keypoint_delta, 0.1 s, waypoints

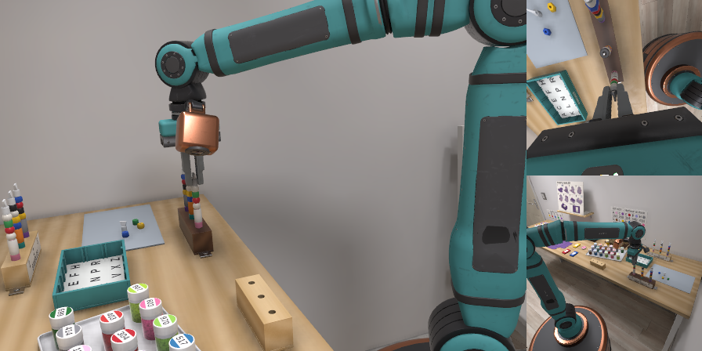R -152 228 881, -1 100 0, 94 0 33, 11. Base. Camera 379, -1 25 97, 100 6 0

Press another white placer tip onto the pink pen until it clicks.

R500502500510500504490500496 B500499500
